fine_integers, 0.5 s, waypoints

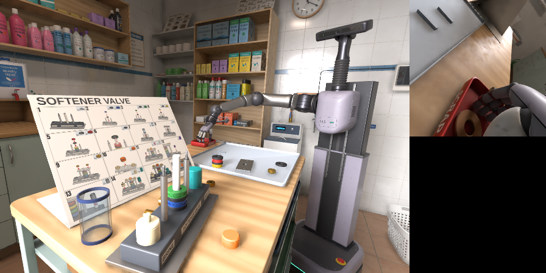R 587 -432 17, 0 0 -100, 97 25 0, 55, tips 12 5 105, 18 73 105, 3 73 105, -11 73 102. Base. Camera 1253 465 271, -58 -79 -19, -81 58 3
58651,-43226,1669,-19237,-24818,27,5488,1242,545,10462,1796,7263,10520,302,7323,10529,-1062,7317,10182,0,0,0

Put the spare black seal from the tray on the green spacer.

58538,-41541,7024,-19236,-24818,26,5686,1268,451,10459,1792,7285,10519,306,7344,10531,-1058,7339,10182,2,11,1
